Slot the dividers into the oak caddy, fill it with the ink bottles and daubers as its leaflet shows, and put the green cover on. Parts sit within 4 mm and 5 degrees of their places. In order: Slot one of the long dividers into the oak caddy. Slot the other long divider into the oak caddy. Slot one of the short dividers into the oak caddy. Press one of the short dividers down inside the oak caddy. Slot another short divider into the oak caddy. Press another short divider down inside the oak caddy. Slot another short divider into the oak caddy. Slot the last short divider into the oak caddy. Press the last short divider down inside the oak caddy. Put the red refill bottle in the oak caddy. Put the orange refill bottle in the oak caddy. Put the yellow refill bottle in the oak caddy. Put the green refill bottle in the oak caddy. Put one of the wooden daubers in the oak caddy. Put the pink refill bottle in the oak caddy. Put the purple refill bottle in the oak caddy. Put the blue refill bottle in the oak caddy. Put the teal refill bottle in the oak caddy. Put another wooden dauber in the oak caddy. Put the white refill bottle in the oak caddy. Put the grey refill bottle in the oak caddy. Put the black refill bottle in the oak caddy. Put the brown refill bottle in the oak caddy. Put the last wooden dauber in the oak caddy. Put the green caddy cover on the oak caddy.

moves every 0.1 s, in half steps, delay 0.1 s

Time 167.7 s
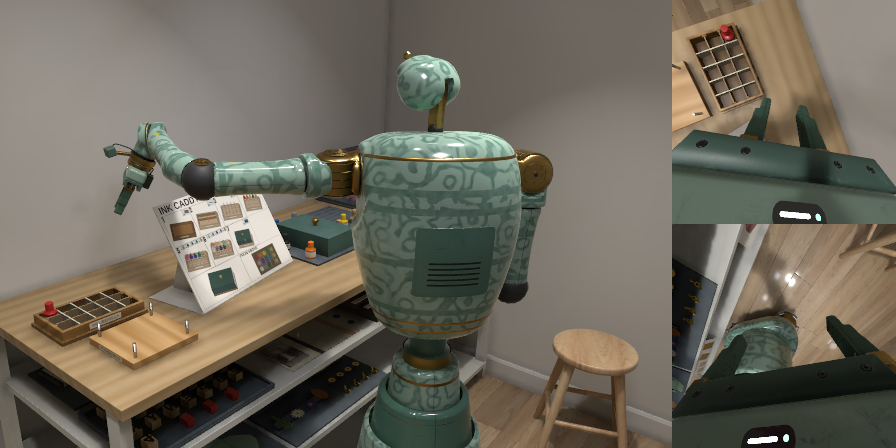C519 R607722692501600500599499511110e619666621 L361623640455588485468500595036e425587590

L573494589502492494500
L572496590501492496500
L572498590501492496500
L569498591501492496500
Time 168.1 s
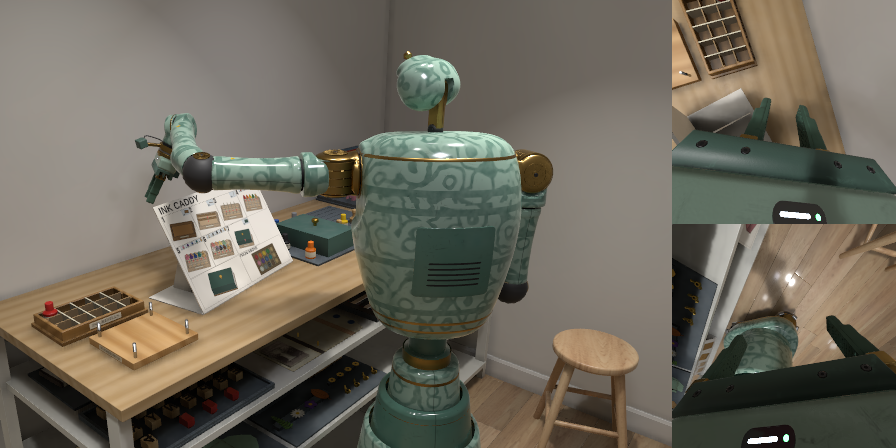C519 R607722692501600500599499511110e619666621 L376621659459590484463499593036e423586603

L567498591502492494500
L562500593502492494500e504492586
L560502596502492494500e511488590
L556502597501490496500
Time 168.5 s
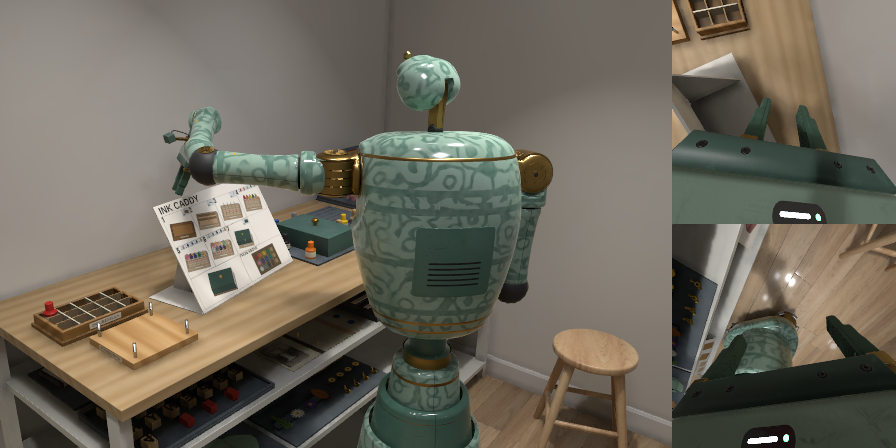C519 R607722692501600500599499511110e619666621 L390622679463591483457500590036e424585621

L554504599501490496500
L551506599504490496500
L550508598504490496500
L554512596504488496500
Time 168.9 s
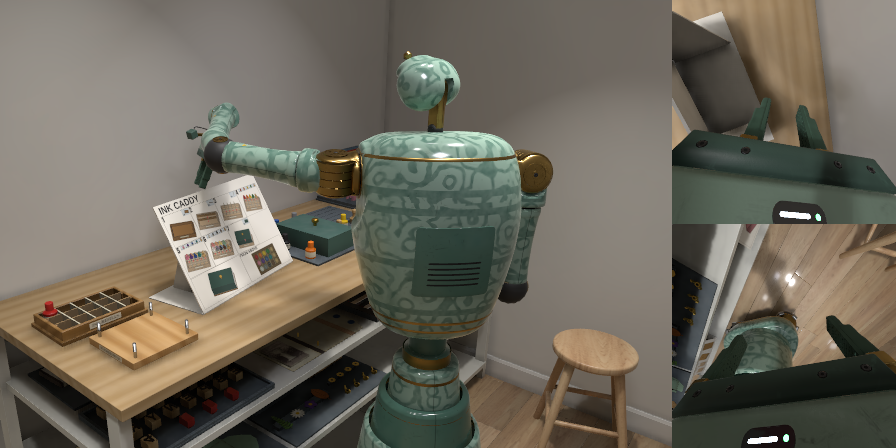C519 R607722692501600500599499511110e619666621 L401623700468593481450500587036e432584643

L561516594504486496500
L572520582504486498500
L581526566503486500500
L592530541501486501500
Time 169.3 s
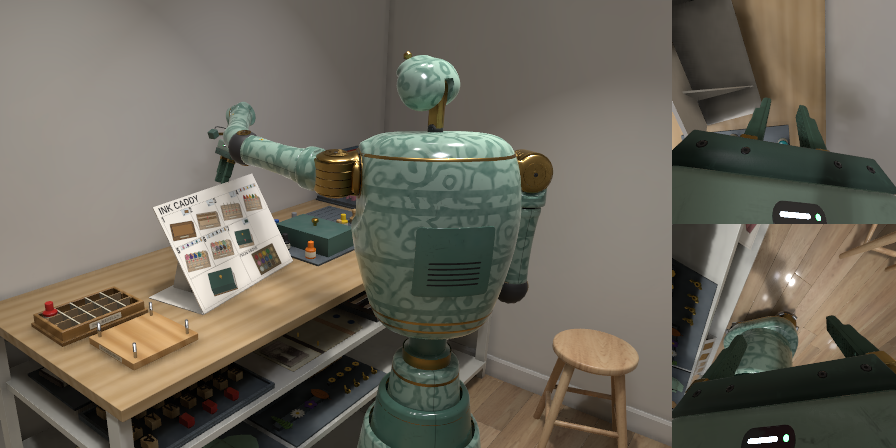C519 R607722692501600500599499511110e619666621 L413626718472594480442501582036e442584658

L600534516500486503500
L603534492497486503500
L602534475496486502500
L598534464495488503500
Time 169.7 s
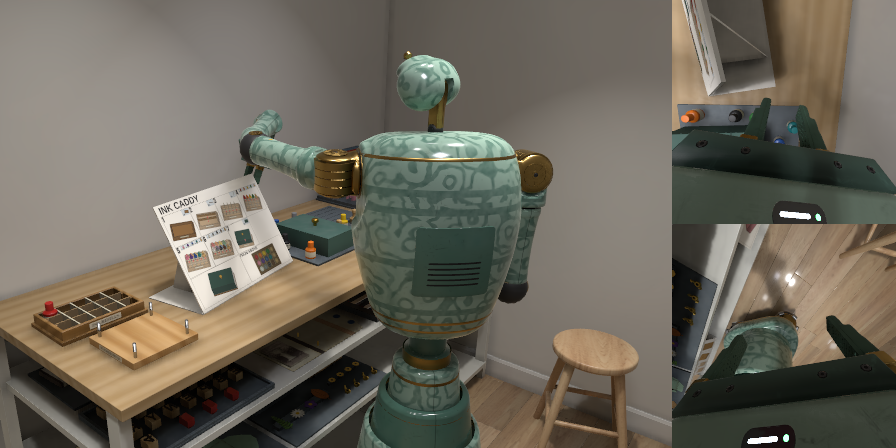C519 R607722692501600500599499511110e619666621 L434633723472593476434499575036e447585663

L598536456495490503500
L598536450495490503500
L595538447495490503500
L592540445495490503500
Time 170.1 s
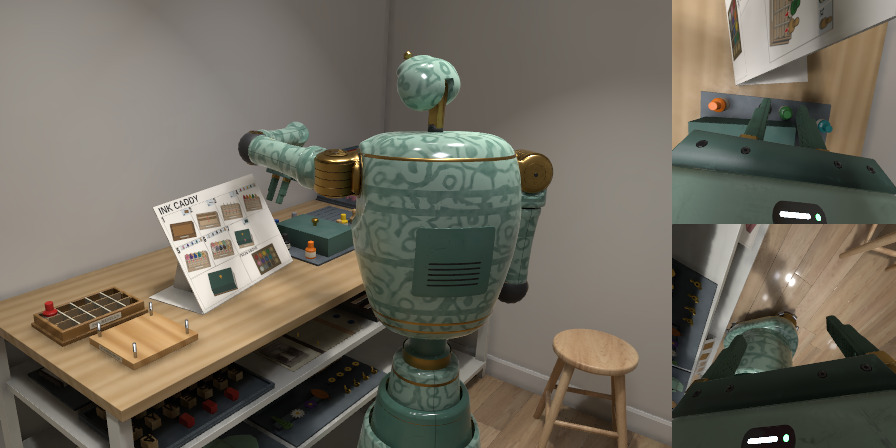C519 R607722692501600500599499511110e619666621 L458642713471591471428499569036e446585663

L589542445493492502500
L582544447493492502500
L573548450493494502500
L554550460496496502500
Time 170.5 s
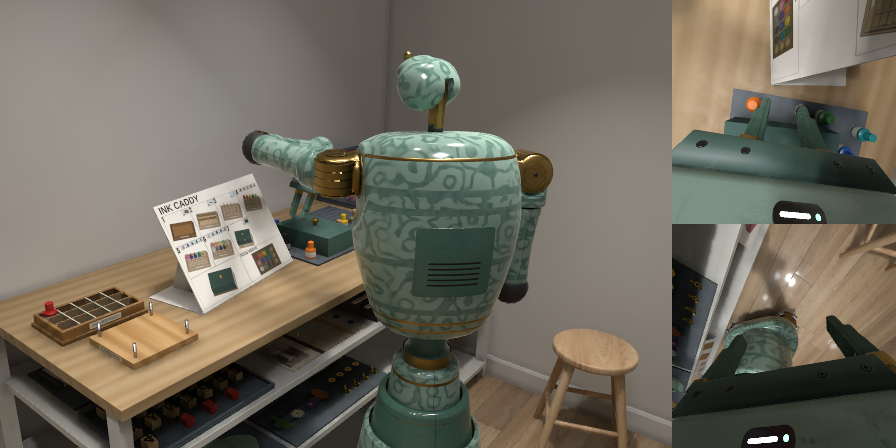C519 R607722692501600500599499511110e619666621 L474650703470589466424499565036e449585665

L534548474497496500500
L518536486
L507522495
L503512497
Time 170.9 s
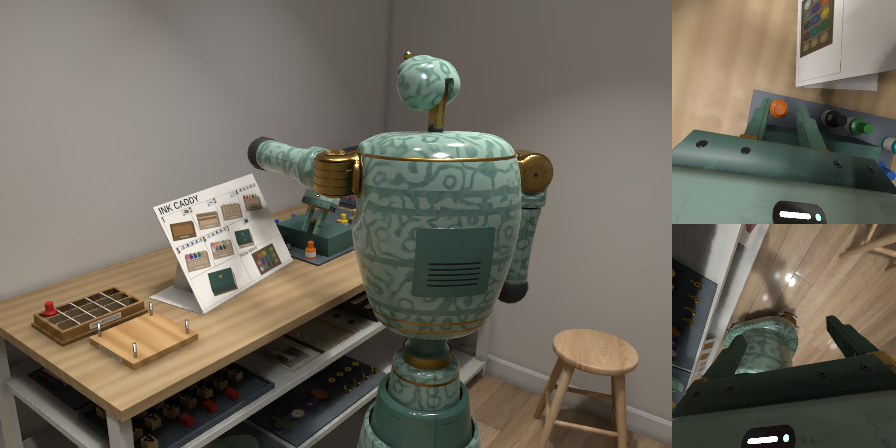C519 R607722692501600500599499511110e619666621 L482660697470588463422500563036e452591668

hold
hold
L500498500
L500500500
L500508500
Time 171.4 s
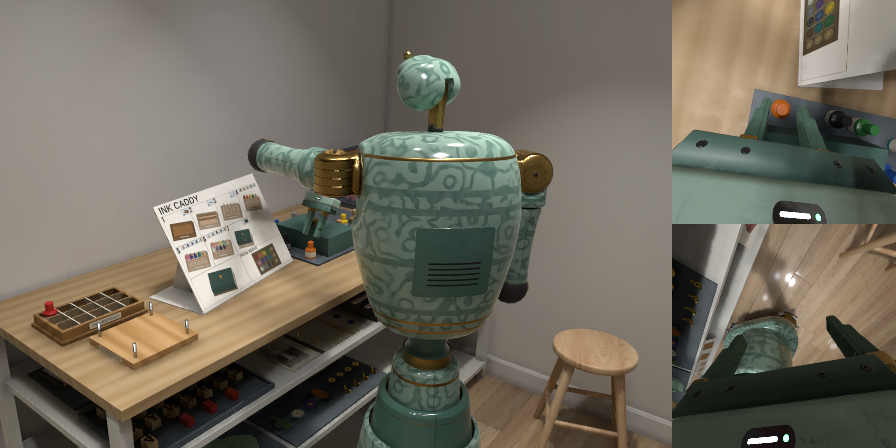C519 R607722692501600500599499511110e619666621 L483661697470588463422500563036e452591668

L499518499
L499528499
L500534500
L500530500
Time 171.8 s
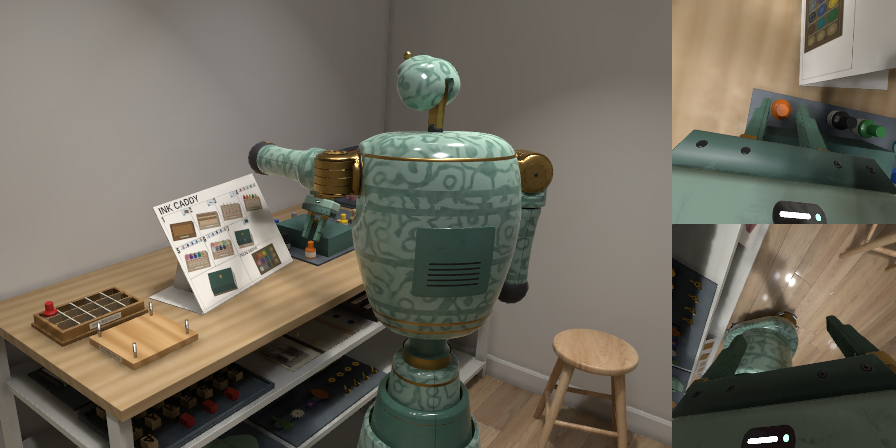C519 R607722692501600500599499511110e619666621 L482666697470588463422500563036e452595668

L500518500
L500508500
hold
hold
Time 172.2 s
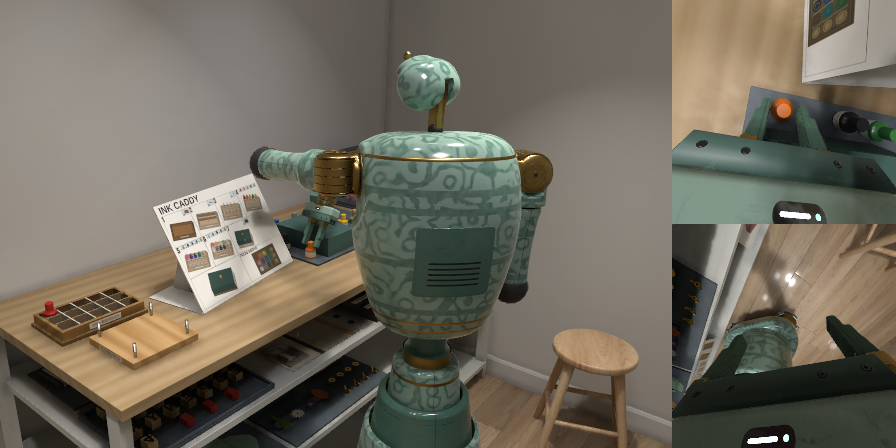C519 R607722692501600500599499511110e619666621 L482670697470588463422500563036e453597668

L501498499500500500464
hold
hold
hold
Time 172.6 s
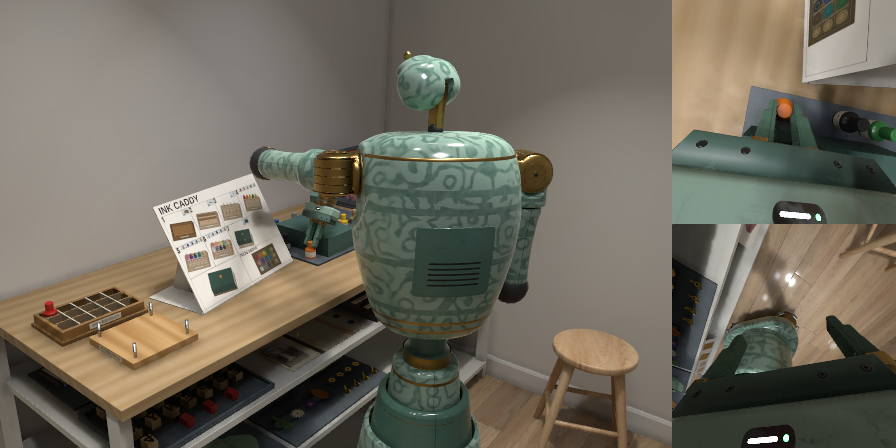C519 R607722692501600500599499511110e619666621 L483670697470588463422500563017e453597668

hold
L499488499
L497476500
L492458503
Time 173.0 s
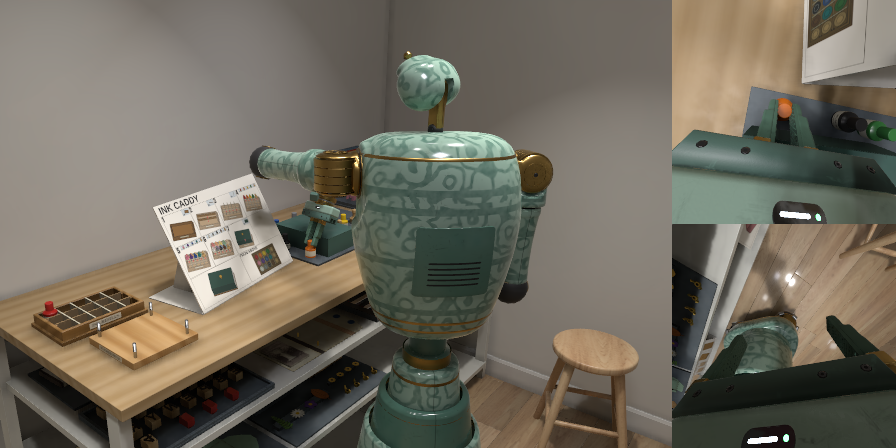C519 R607722692501600500599499511110e619666621 L482668697470588463422500563017e452596668

L481442507500502500500
L456438520501504499500
L433444534503506497500
L419452546505508497500
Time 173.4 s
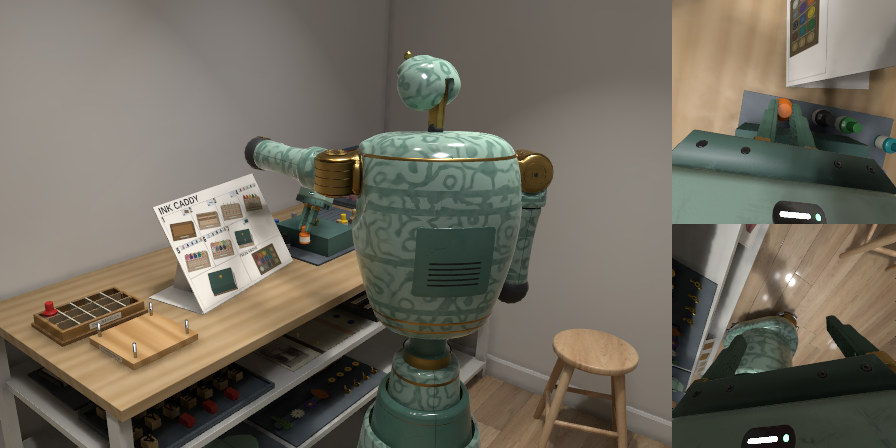C519 R607722692501600500599499511110e619666621 L476657701470589464424500565017e449589666

L417454552505508497500
L418452556505508497500
L420450557507510495500
L421448556507510495500
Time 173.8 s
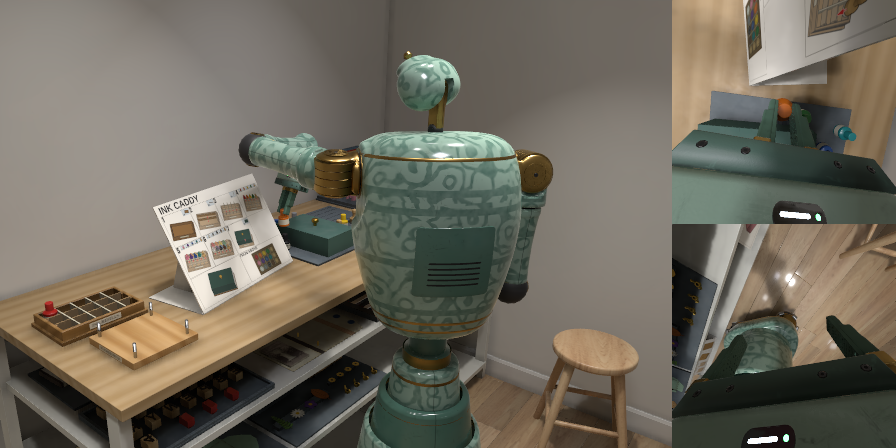C519 R607722692501600500599499511110e619666621 L458646712472591469428501569017e446586663

L420446552508508497500
L415446545507506498500
L411448531505506497500
L406452510504504498500
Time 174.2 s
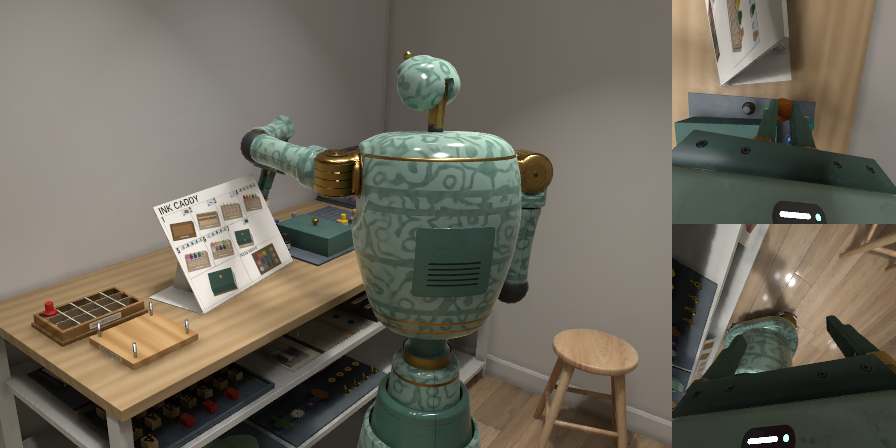C519 R607722692501600500599499511110e619666621 L438634723475593475432501573017e448584664

L402456490
L403464471501498501500
L407472455
L410480442501498501500
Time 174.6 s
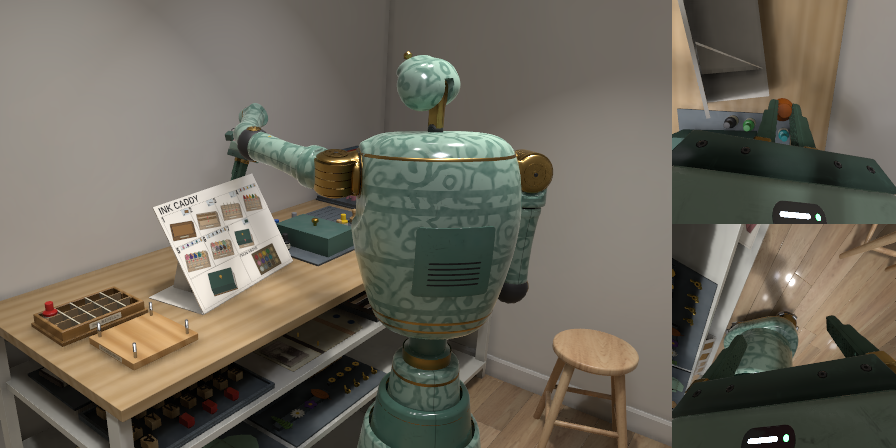C519 R607722692501600500599499511110e619666621 L417626718475594476431501573017e443582660

L412486433501496501500
L418488427
L422490425501500499500
L426492421503502497500
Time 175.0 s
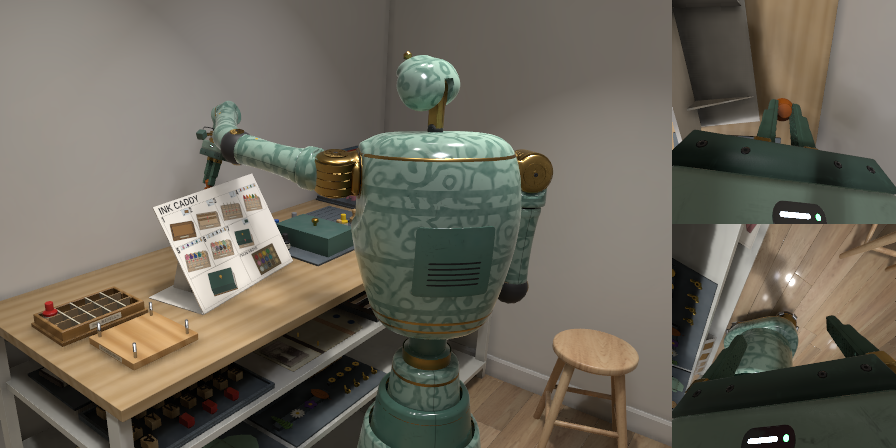C519 R607722692501600500599499511110e619666621 L399624702476594477430500572017e434582647

L430496419504504496500
L432498416505506494500
L435498416505508494500
L438500413505512494500
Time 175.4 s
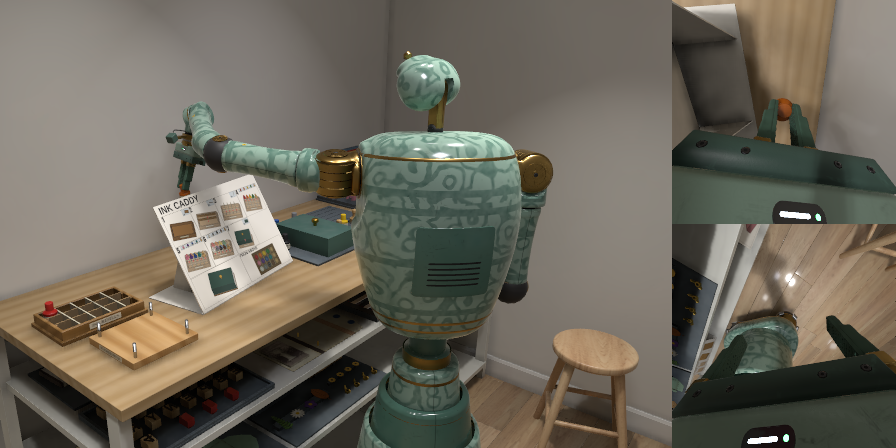C519 R607722692501600500599499511110e619666621 L384623685479596482434500575017e427584631

L441504410505514494500
L445506408504516493500
L446508407502518494500
L447512405501518499500
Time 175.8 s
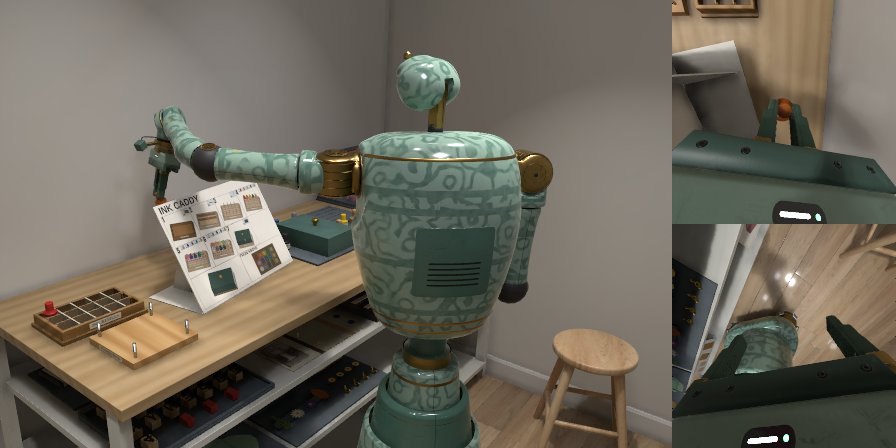C519 R607722692501600500599499511110e619666621 L371625665482597487443501582017e423586615

L450514405500518500500
L453516405499518501500
L453516402499518504500
L453518402498520506500
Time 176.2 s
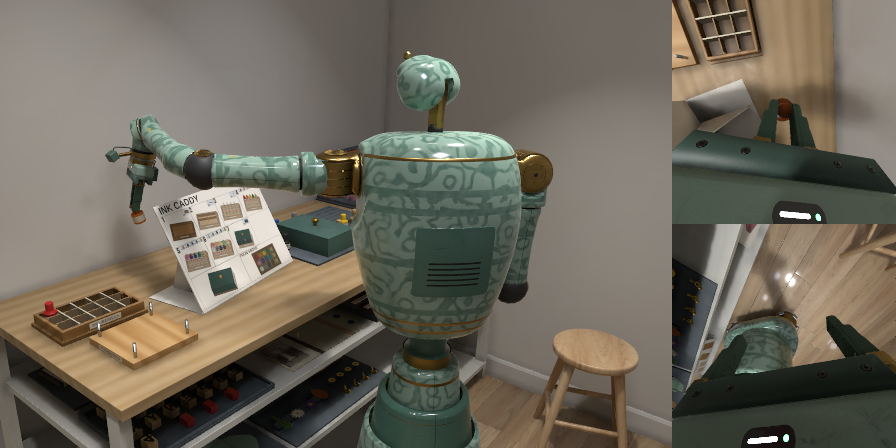C519 R607722692501600500599499511110e619666621 L360628644479597489455500589017e423586600

L454522401496520507500
L454524401495518512500
L456524402497518513500e510508440
L457524403497518513500
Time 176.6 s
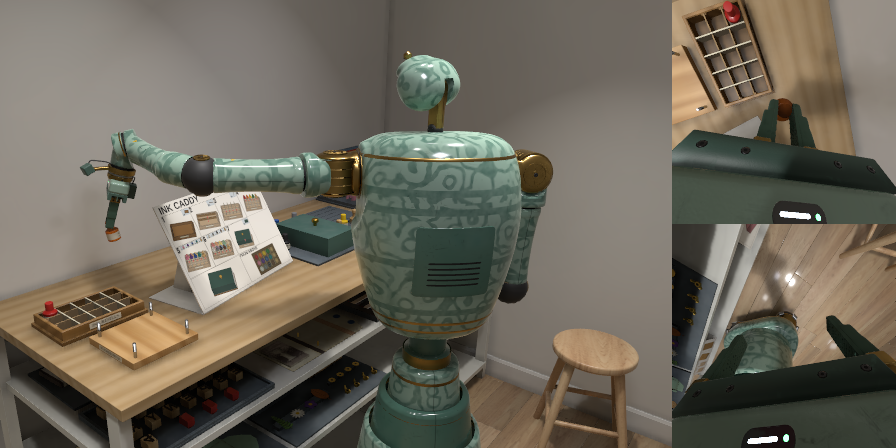C519 R607722692501600500599499511110e619666621 L350633623471595490468500595017e425587587

L456528405497518513500
L457532403495518514500
L459534408497518516500
L462536416497518516500
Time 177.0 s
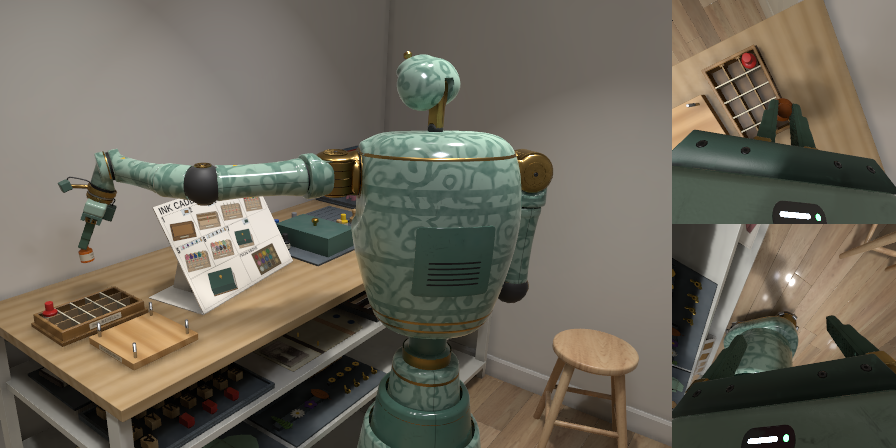C519 R607722692501600500599499511110e619666621 L341640603460591492481501598017e429589577

L467538426498516514500e511524472
L477540445499510510500e510526482
L484540464499506507500
L492532482
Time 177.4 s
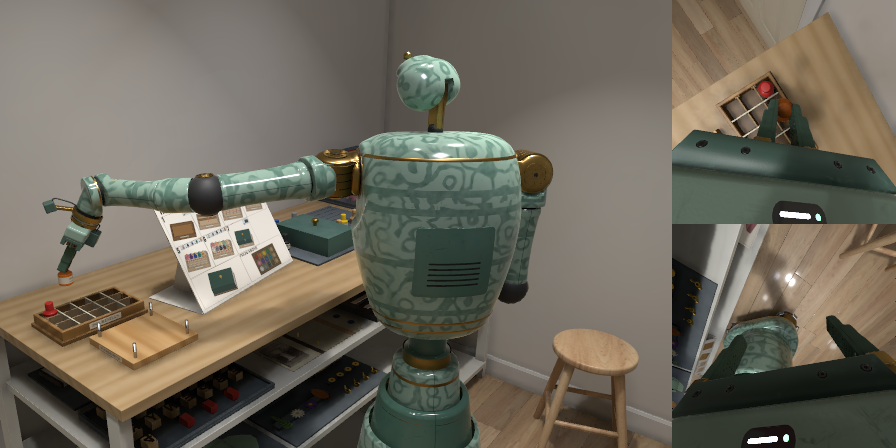C519 R607722692501600500599499511110e619667621 L335649590453588494489501599017e431594573

L498520493500502503500
L501510499
hold
hold
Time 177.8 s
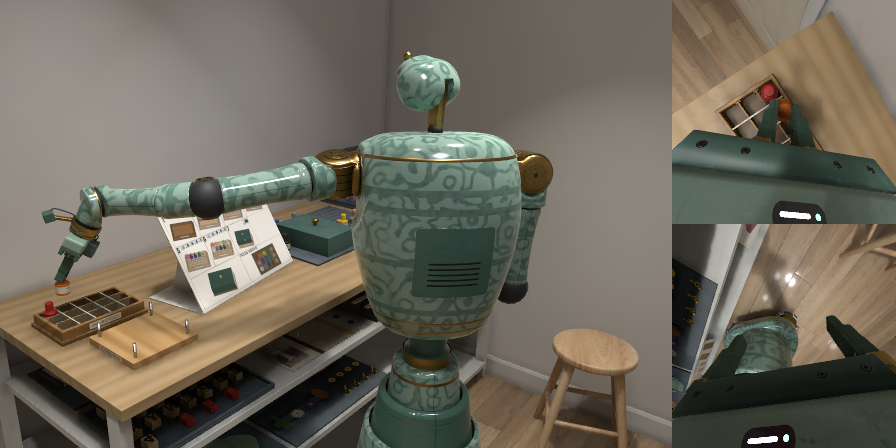C519 R607722692501600500599499511110e619666621 L335652589452587494490501600017e431595573

hold
L500508503501500499500
L500520503
L500534503
L501542501
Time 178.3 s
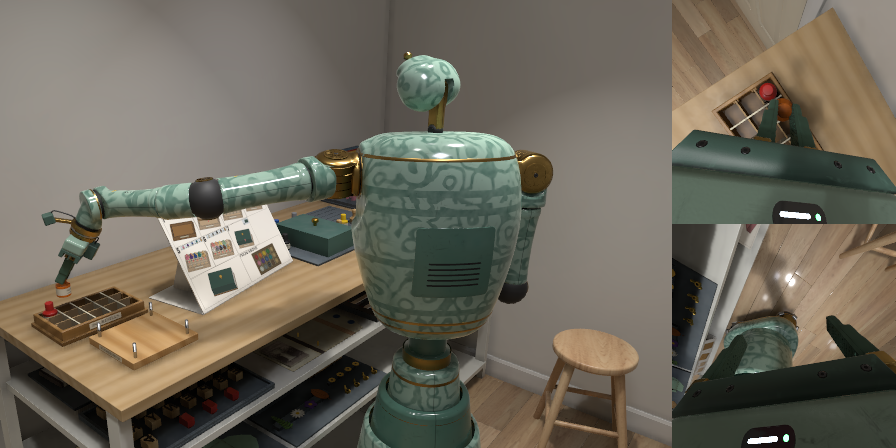C519 R607722692501600500599499511110e619666621 L335656589452588495490500600017e430596574

L501538501
L501532499
L501528499
L500528500
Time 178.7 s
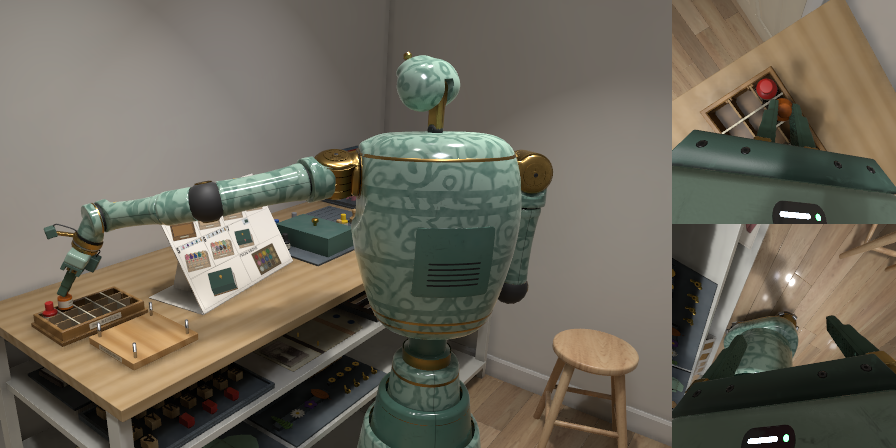C519 R607722692501600500599499511110e619666621 L335664590452588495490500600017e430598576

L501524501
L501516501
L501508499
hold
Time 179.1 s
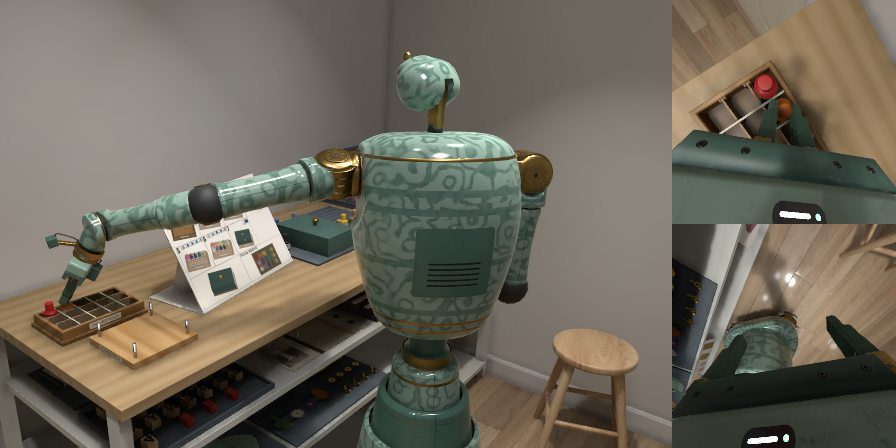C519 R607722692501600500599499511110e619666621 L335668590452588495490500600017e429600578

hold
hold
L500500500500500500510
hold
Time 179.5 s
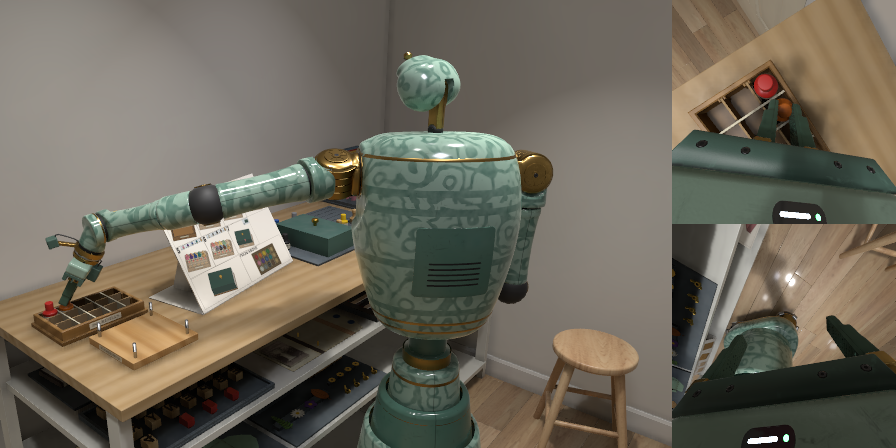C519 R607722692501600500599499511110e619666621 L335668590452588495490500600019e429600578

L500500500
hold
L501494499
L500484500
L501468501
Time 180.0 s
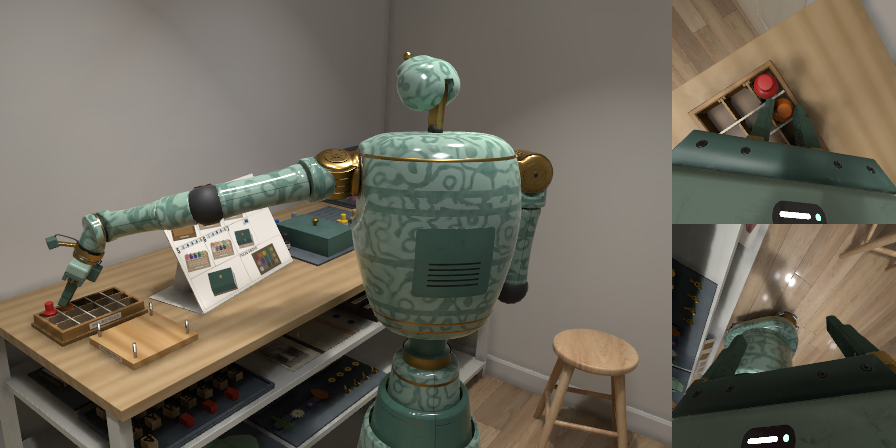C519 R607722692501600500599499511110e619666621 L335668590452588495490500600027e429599577

L503452505
L507438519500504497509
L512426540500508494500
L521422561500510494500
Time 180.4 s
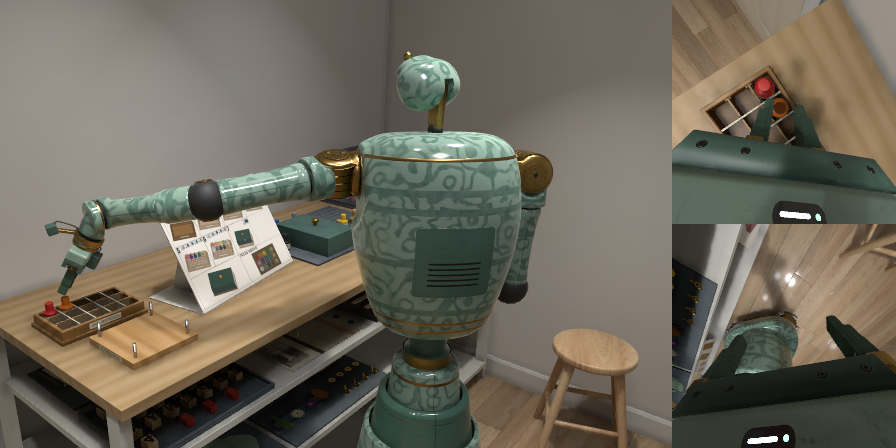C519 R607722692501600500599499511110e619666621 L336657593453588496492500600036e430594574

L527426575501514496500e497484497
L529432582501516496500e500488503
L534436586501516496500e494486510
L538442590498516496500e491486516
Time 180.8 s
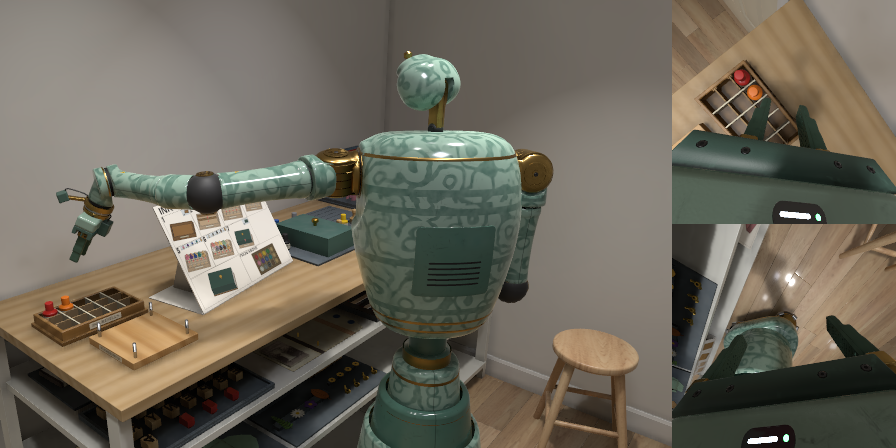C519 R607722692501600500599499511110e619666621 L342641609456590501502500600036e430591574

Re500500500 L541448592500516497500e493490517
L545456591500518497500
L550462592500518497500
L555466594501518499500
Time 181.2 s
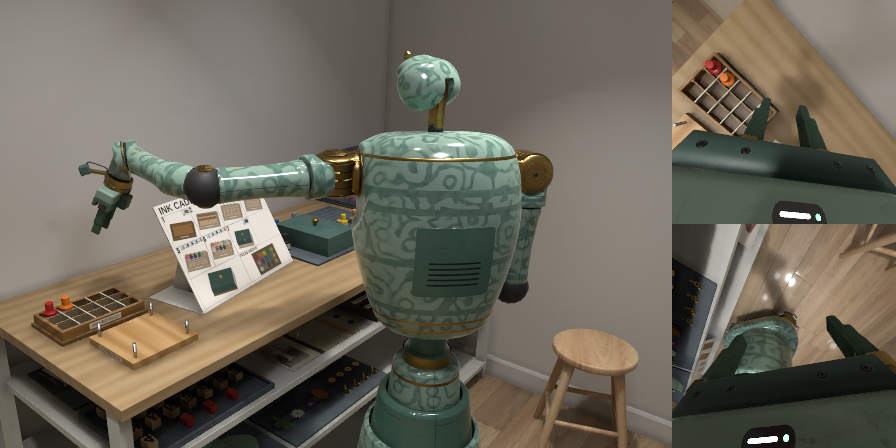C519 R607722692501600500599499511110e619666621 L351631628458591506515501599036e428588578

L560474593501518501500
L562480590501518501500
L565484592501520501500
L567488591500520503500
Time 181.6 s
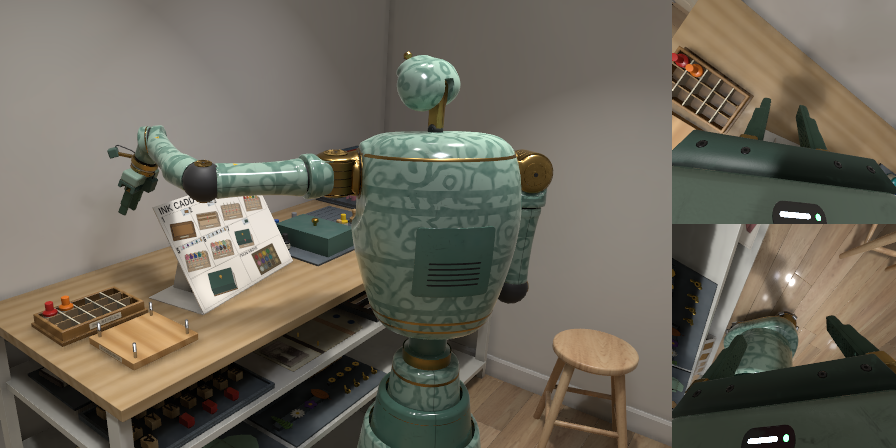C519 R607722692501600500599499511110e619666621 L362626645458590511526500597036e427587581

L568490589500518503500
L568488587501518501500
L566488588501518501500
L568488589501516501500
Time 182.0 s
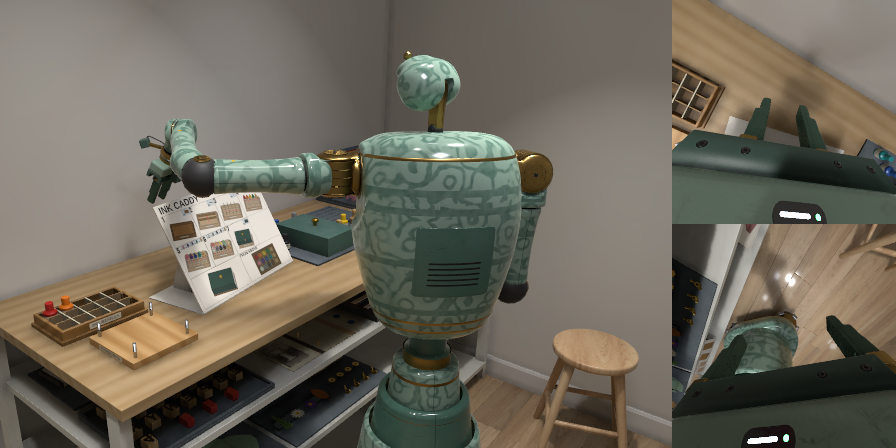C519 R607722692501600500599499511110e619666621 L378623667458589518541500591036e424586591

L566488588501516501500
L566484588501516501500
L566484588500516500500
L568484589501516499500
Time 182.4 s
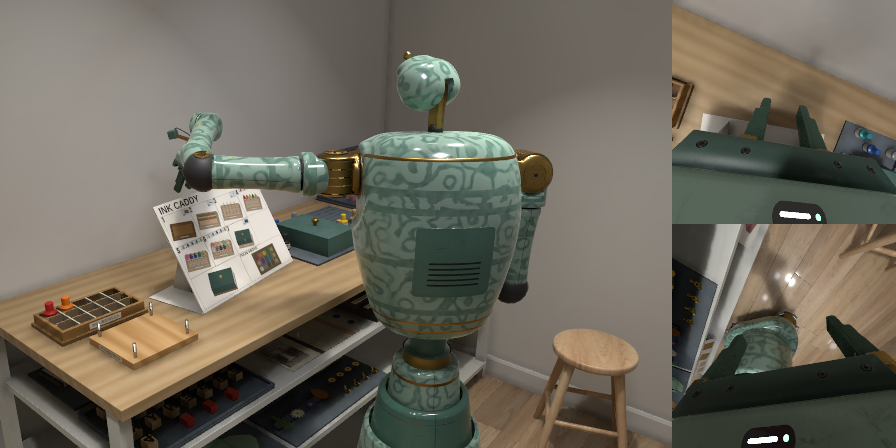C519 R607722692501600500599499511110e619666621 L391621684460589523550500587036e423586601

L569484588501516499500e499494574
L569484585500516500500
L572486582500516500500
L576494580500516500500
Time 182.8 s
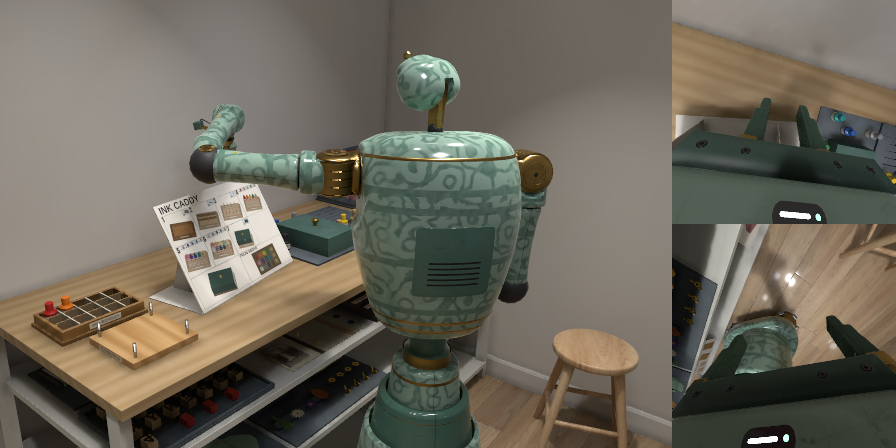C519 R607722692501600500599499511110e619666621 L407617705464589528561500579036e424585622

L579496580500516500500
L581500574501514499500
L584506569501514499500
L586514566500514500500
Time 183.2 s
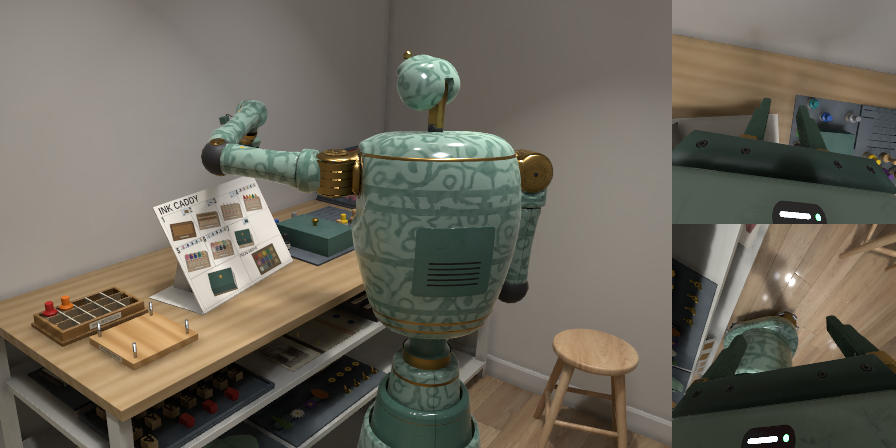C519 R607722692501600500599499511110e619666621 L424617722467589532570500572036e429585638

L589520563500514500500e531498562
L593524558500512500500
L592526552500512500500
L595532549501514499500
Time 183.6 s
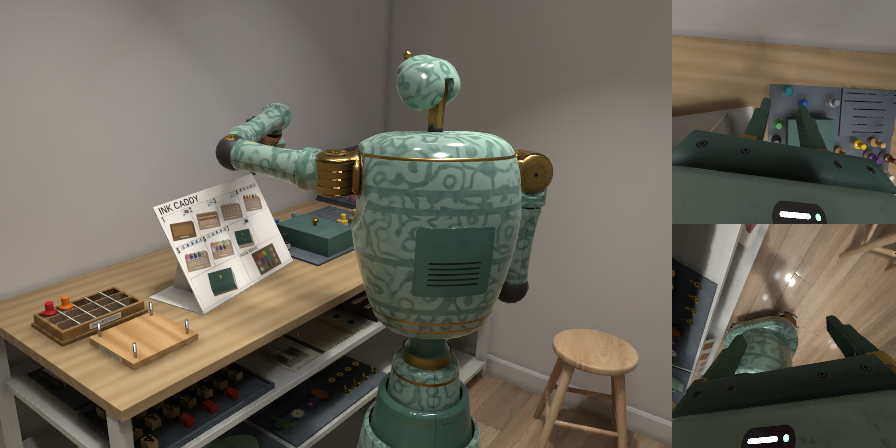C519 R607722692501600500599499511110e619666621 L444622736470589534576501565036e437585652

L594534548503514500500
L592536544501512501500
L595538544500512500500
L593540542501512499500
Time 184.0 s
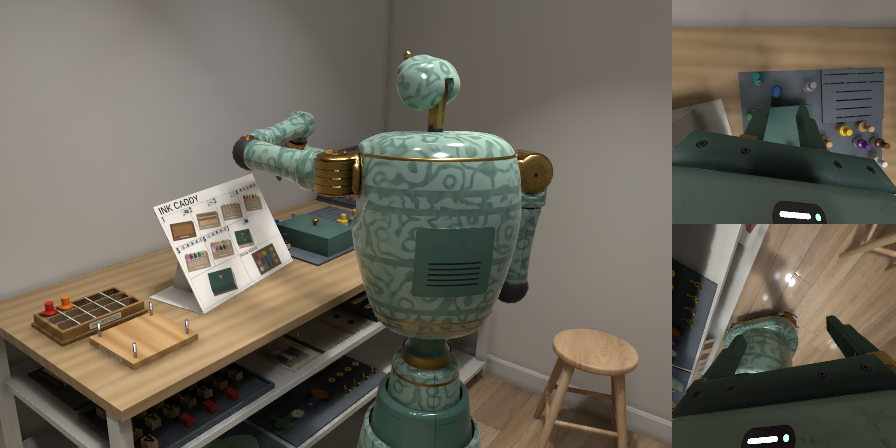C519 R607722692501600500599499511110e619666621 L461628745473589537581500558036e444588661

L592542544503512500500
L590542543503512500500
L592542544503514500500
L589544547501514501500e572516542
